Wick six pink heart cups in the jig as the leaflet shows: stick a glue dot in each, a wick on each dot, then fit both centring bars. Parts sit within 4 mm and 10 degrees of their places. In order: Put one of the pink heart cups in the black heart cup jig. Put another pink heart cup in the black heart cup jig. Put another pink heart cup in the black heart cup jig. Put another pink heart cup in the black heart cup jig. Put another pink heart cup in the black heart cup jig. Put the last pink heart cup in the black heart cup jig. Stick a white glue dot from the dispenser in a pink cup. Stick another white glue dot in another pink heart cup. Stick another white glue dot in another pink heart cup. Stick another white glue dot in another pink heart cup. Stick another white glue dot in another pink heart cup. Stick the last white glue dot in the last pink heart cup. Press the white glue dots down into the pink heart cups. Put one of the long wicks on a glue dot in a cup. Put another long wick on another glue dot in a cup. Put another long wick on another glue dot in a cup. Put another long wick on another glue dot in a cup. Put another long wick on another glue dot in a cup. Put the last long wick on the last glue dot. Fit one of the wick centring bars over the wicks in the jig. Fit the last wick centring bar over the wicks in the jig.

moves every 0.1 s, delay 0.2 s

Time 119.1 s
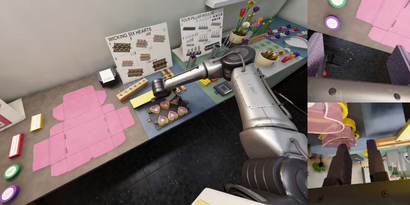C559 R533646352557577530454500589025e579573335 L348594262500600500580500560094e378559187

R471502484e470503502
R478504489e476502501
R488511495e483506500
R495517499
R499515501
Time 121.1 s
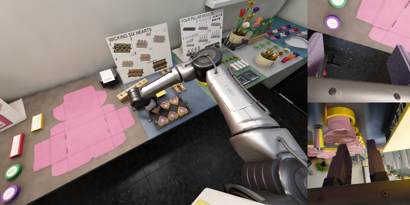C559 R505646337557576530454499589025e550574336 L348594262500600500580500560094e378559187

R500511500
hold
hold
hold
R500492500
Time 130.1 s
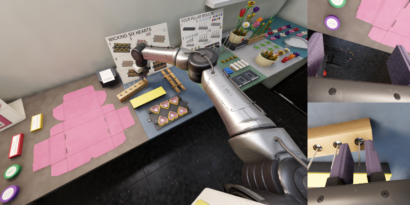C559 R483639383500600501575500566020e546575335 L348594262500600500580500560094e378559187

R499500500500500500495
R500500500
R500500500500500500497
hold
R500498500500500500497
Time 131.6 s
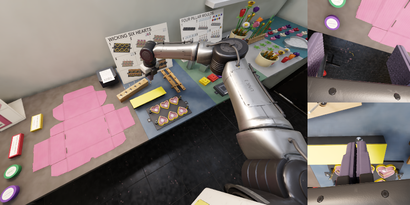C559 R497630371500600501579500561001e569566336 L348594262500600500580500560094e378559187

R542501463499505499500
R542500463499505499500
R542500463499505500500
R542500462500505500500e547502480
R541501463500505500500
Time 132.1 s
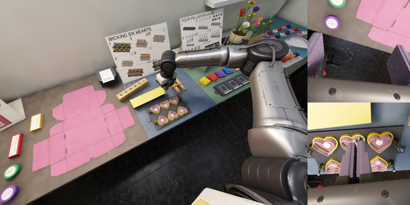C559 R519630351500600501584500554001e596565331 L348594262500600500580500560094e378559187

R539503465499505499500
R532510472499504499500
R522518481
R512523490499501500500
R504523496
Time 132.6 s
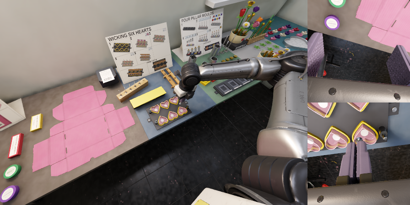C559 R539631332500600501589500546001e618568320 L348594262500600500580500560094e378559187

R501515499
hold
hold
hold
R500507501
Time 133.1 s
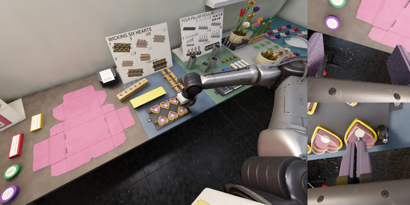C559 R542640329500600500589500546001e620571318 L348594262500600500580500560094e378559187

R500514501
R500514501
R500509500
R500505500
R500503500
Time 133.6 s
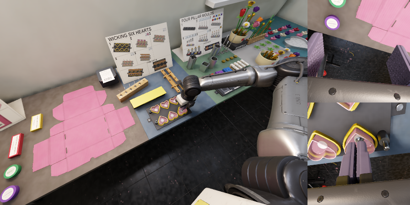C559 R542644330500600500589500546001e619572319 L348594262500600500580500560094e378559187

hold
hold
R500499501
R500497501
hold
hold
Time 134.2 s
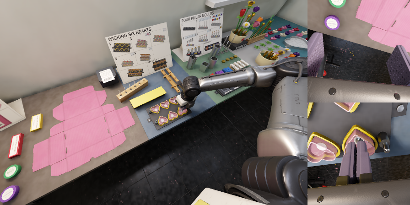C559 R542645330500600500589500546001e619572319 L348594262500600500580500560094e378559187

hold
R500501500
R500503500
hold
hold
hold
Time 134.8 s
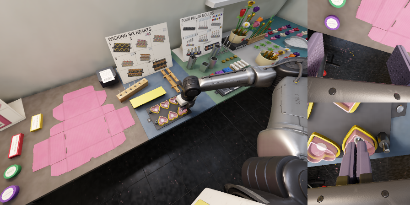C559 R542646330500600500589500546001e619573319 L348594262500600500580500560094e378559187

R500500500500500500519
hold
hold
hold
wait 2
R500492500
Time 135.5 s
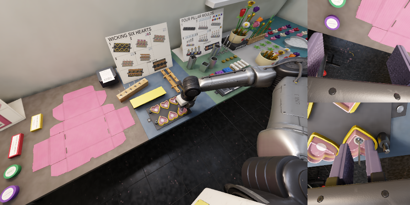C559 R542646330500600500589500546020e619573319 L348594262500600500580500560094e378559187

R500478500e504493498
R496469503e502490498
R490467507e494488503
R480474514500498500500e483490511
R469485521500496500500
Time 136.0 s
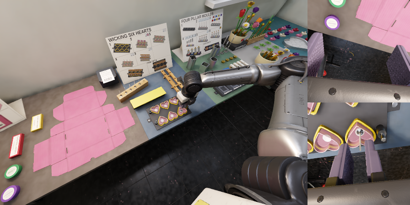C559 R541637331500600500589500546020e620571318 L348595262500600500580500560094e378559187

R460494527500496500500
R455498531500495500500
R453500532500495500500
R453501532501495500500e447495519
R453500532501495500500e449494515
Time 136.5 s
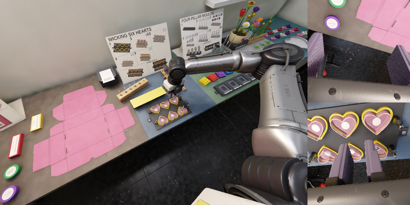C559 R522630344500600500585500552020e603566328 L348594262500600500580500560094e378559187

R453500533501495500500
R453500533500495500500
R453500532500495501500
R453500532501495501500
R454501532501495500500e442505499
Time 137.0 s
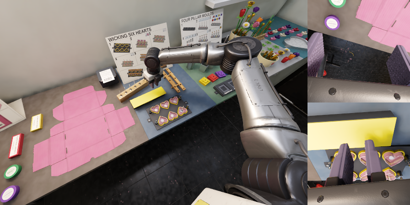C559 R497630361500600499580500560020e575565336 L348595262500600500580500560094e378559187

R461502528501495500500
R472502520
R485503512501498500500
R495502505
hold
